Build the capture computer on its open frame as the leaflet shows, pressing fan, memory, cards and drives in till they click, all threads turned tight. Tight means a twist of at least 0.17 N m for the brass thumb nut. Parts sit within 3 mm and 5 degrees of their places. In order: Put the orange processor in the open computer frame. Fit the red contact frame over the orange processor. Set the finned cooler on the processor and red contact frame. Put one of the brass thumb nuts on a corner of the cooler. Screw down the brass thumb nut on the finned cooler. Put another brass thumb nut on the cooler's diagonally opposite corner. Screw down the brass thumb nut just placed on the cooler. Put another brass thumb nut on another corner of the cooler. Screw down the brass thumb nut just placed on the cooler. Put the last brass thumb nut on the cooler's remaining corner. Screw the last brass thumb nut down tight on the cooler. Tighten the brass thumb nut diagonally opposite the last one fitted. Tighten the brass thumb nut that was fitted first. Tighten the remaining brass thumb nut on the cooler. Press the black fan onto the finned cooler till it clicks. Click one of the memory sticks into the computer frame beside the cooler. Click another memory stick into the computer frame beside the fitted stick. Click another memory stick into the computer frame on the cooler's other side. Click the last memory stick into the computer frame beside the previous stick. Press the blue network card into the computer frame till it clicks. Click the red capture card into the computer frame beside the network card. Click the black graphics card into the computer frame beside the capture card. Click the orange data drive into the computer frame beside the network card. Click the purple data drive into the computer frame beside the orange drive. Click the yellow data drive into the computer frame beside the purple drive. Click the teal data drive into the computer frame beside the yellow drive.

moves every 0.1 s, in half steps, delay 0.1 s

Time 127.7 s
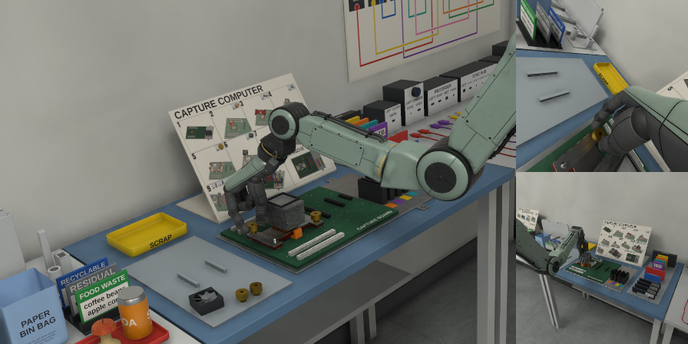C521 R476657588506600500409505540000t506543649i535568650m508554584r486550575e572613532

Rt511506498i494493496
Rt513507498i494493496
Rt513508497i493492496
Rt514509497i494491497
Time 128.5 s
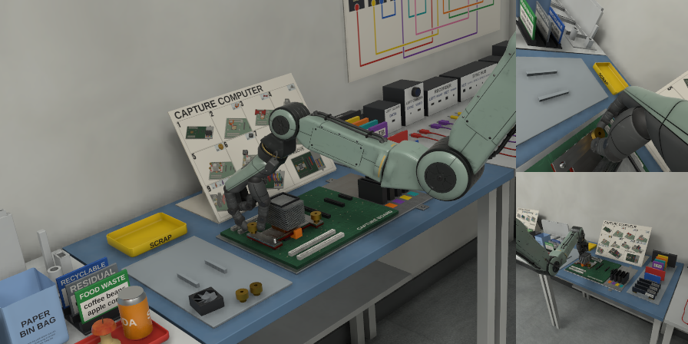C521 R476657588506600500409505540009t520536649i522574650m508554584r486550575e572613532

Rt501495499i499504499
Rt496497499i503503499
Rt489501500i511499500
Rt484506500i515495500
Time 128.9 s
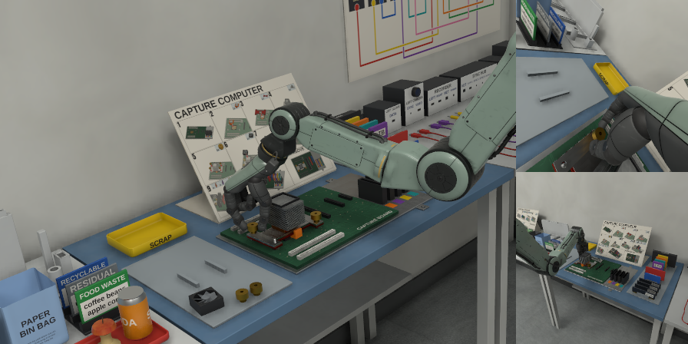C521 R476657588506600500409505540015t520532648i522578650m508554584r486550575e572613532

Rt485509500i514492500
Rt493509500i506491500
Rt502510500i498490499
Rt509511499i494488497
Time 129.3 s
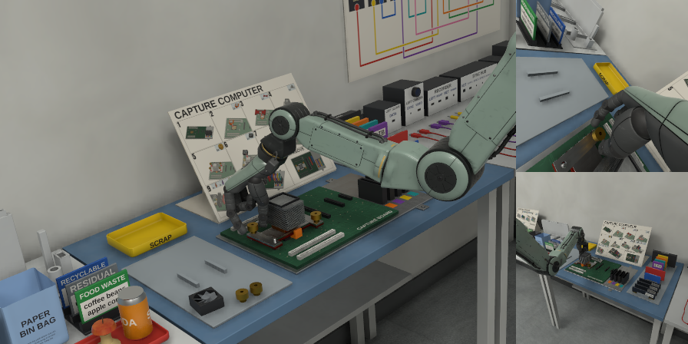C521 R476657588506600500409505540004t503540649i538571650m508554584r486550575e572613532

Rt510507500i494492498
Rt510505500
Rt510505499i495494497
Rt510506498i494494496
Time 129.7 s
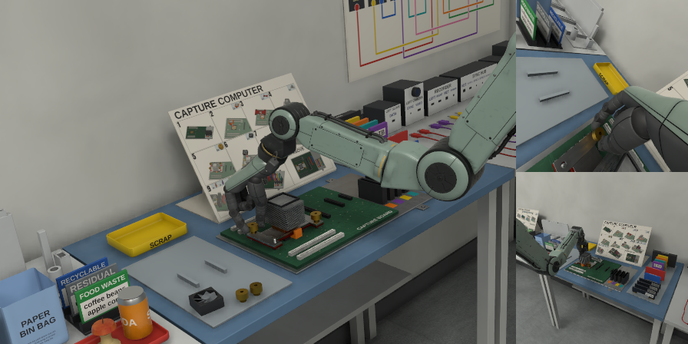C521 R476657588506600500409505540000t507543649i535567651m508554584r486550575e572613532

Rt511506498i494493496
Rt512507497i494493496
Rt512508497i494492497
Rt512510497i494491497
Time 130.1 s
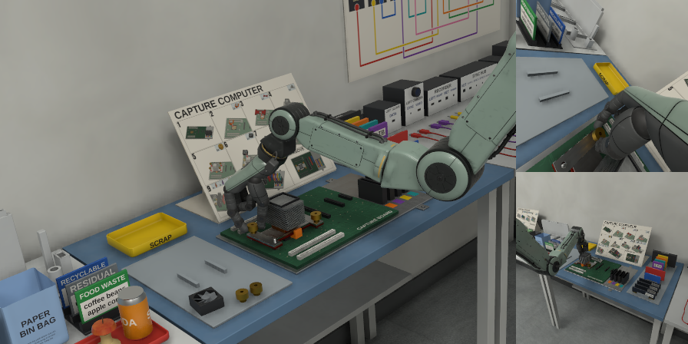C521 R476657588506600500409505540005t512539649i529571650m508554584r486550575e572613532

Rt510511497
Rt505499500i496501500
Rt503497500i498503500
Rt502495500i499505500
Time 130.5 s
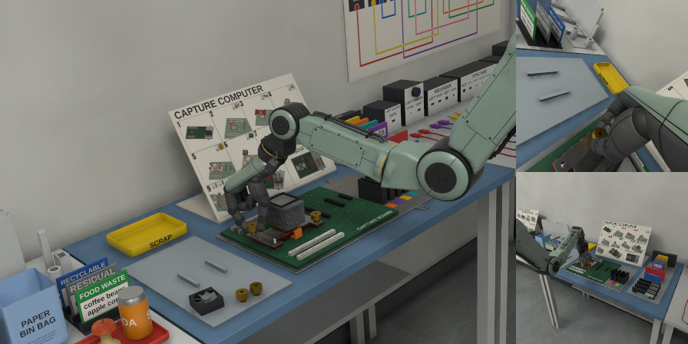C521 R476657588506600500409505540009t520536649i522574650m508554584r486550575e572613532

Rt498496500i501503500
Rt491499500i507501500
Rt485504500i514496500
Rt484509499i515492499
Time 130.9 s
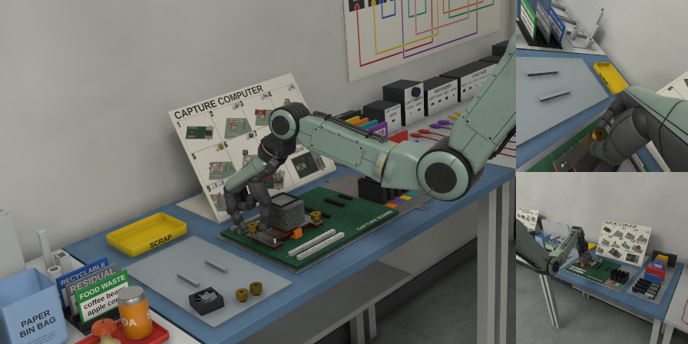C521 R476657588506600500409505540016t518531649i523578650m508554584r486550575e572613532

Rt490509499i510491499
Rt499510500i501491499
Rt506510500i495490498
Rt509511499i493489497
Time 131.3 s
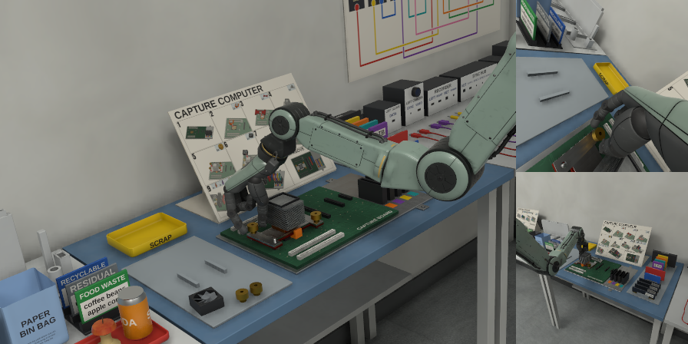C521 R476657588506600500409505540001t503541649i538569650m508554584r486550575e572613532

Rt510506500i495492498
Rt510505499i495493497
Rt511505499i495493497
Rt512506498i494493496
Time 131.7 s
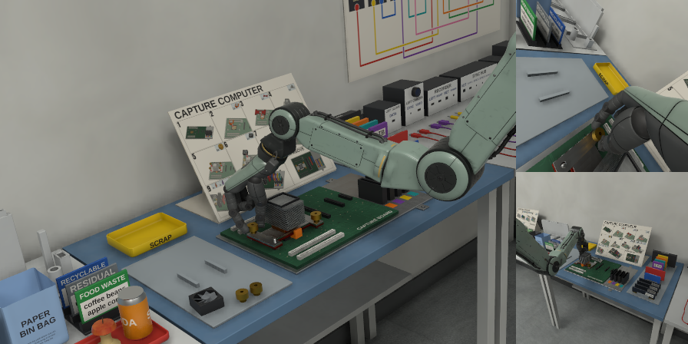C521 R476657588506600500409505540000t506543649i534568650m508554584r486550575e572613532

Rt512507498i493493497
Rt513508497i493492496
Rt513509497i494491496
Rt512511497i495490497
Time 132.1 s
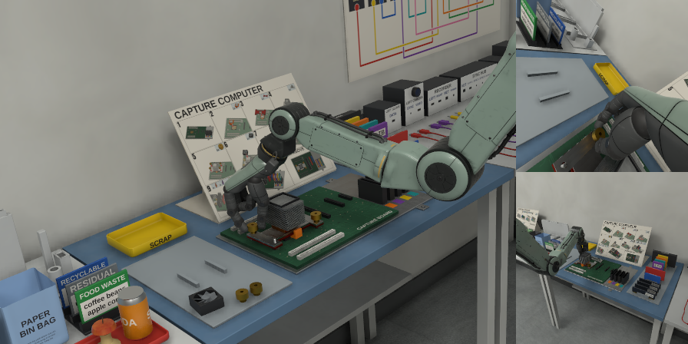C521 R476657588506600500409505540007t512538649i527572650m508554584r486550575e572613532

hold
Rt504499500i498501500
Rt502496499i499504499
Rt500495499i500504499
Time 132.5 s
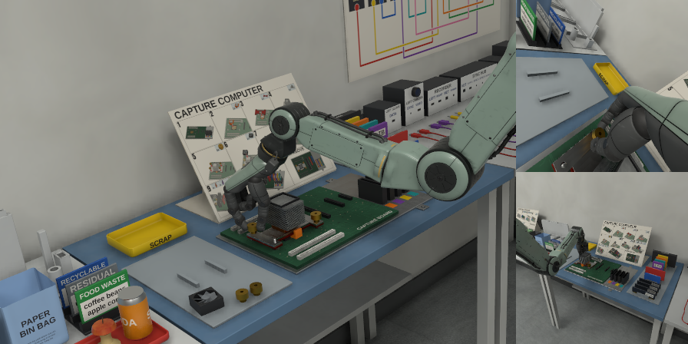C521 R476657588506600500409505540010t521536649i521575651m508554584r486550575e572613532

Rt494497500i505502500
Rt487501500i512498500
Rt483507500i515494500
Rt486509500i512492500
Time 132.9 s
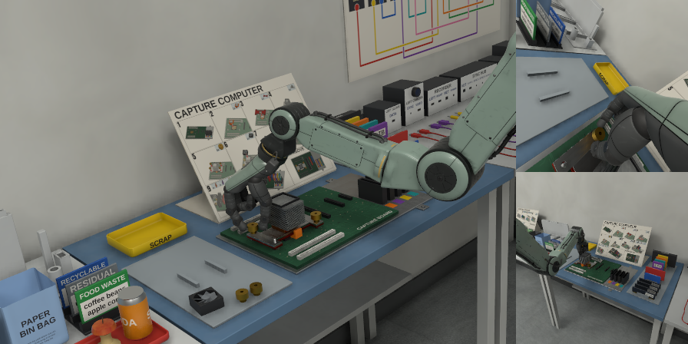C521 R476657588506600500409505540015t515532649i527578650m508554584r486550575e572613532

Rt496510500i505492500
Rt505511499i498490498
R500500500t510511499i494488497
Rt510507500i494492498
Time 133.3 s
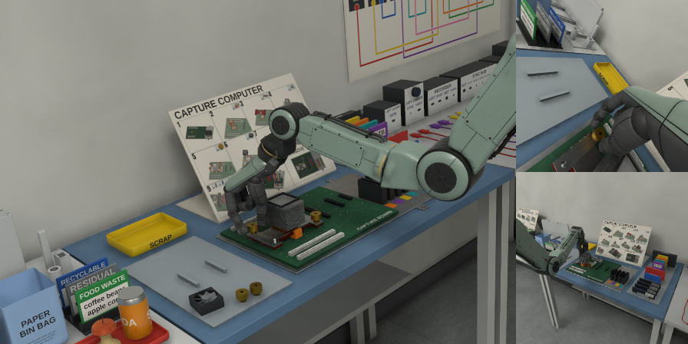C521 R476657588506600500409505540000t504543649i537568650m508554584r486550575e572613532

hold
Rt510506499i494493497
Rt511506498i494493496
Rt512506498i493493496
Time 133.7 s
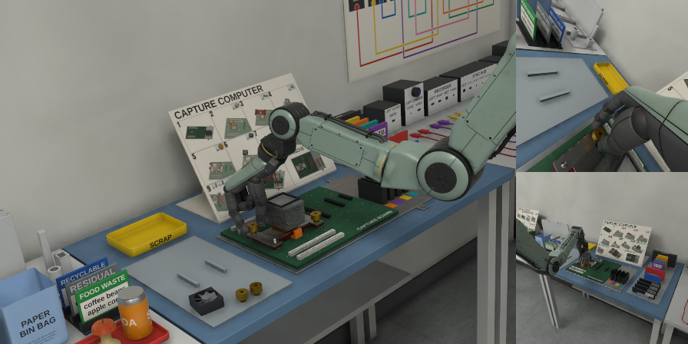C521 R476657588506600500409505540000t507542649i534568651m508554584r486550575e572613532

Rt513508497i493492496
Rt512509497i493491497
Rt511511496i495490496
Rt509512497i497489497
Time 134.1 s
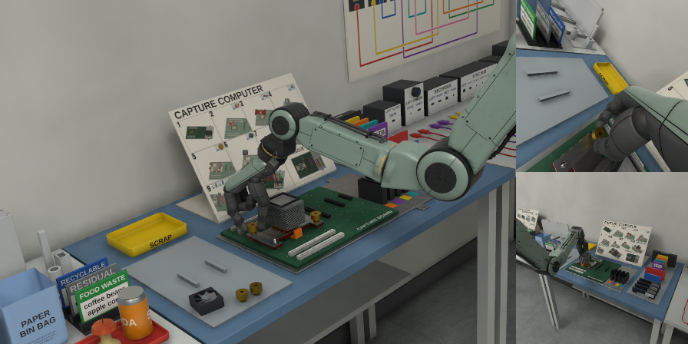C521 R476657588506600500409505540008t516537649i526573650m508554584r486550575e572613532

Rt503499500i497501500
Rt501497500i498503500
Rt500495500i499505500
Rt497496499i502503499
